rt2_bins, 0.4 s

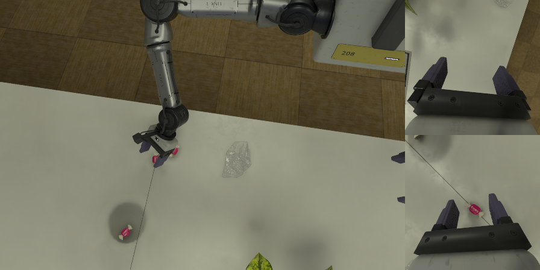R 382 -611 53, 50 -39 -78, -61 -79 0, 62. L 445 67 315, 3 -52 -85, -100 -8 2, 94. Base. Camera 795 -375 1160, -42 -7 -91, -16 99 0

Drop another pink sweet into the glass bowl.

0 128 129 116 128 128 128 87 128 128 128 128 128 128 0 128 128 128
